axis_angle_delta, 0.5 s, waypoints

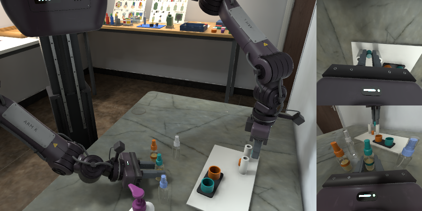R 395 162 35, 22 94 -26, 97 -23 0, 27. L 515 447 74, 0 0 -100, 55 -84 0, 16. Base. Camera 898 -110 573, -77 42 -47, 48 88 -1

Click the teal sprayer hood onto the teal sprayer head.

right position: 0.0 0.0 0.0; rotation: 0.23 0.56 -0.80 0.5; gripper: 1.8
left position: -2.9 -6.9 3.2; rotation: -0.01 0.00 -1.00 26.6; gripper: 0.6
